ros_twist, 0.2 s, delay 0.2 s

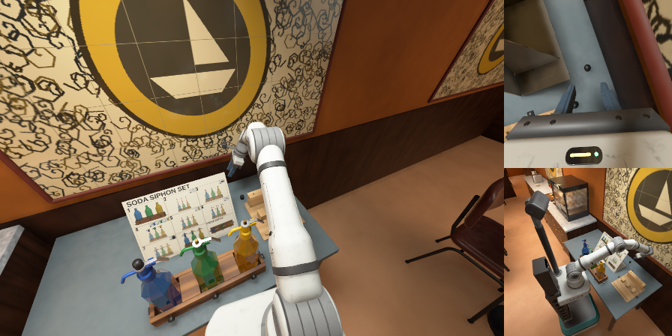R 760 30 912, 6 44 -90, 99 -10 1, 44. Base. Camera 6 126 1578, 73 -21 -65, -28 -96 0

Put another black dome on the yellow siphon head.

twist: {linear: {x: 0.016, y: 0.117, z: -0.164}, angular: {x: 0.07, y: -0.01, z: 0.01}}
gripper: {position: 0.044}
cmd_vel: {linear: {x: 0.000, y: 0.000}, angular: {z: 0.00}}
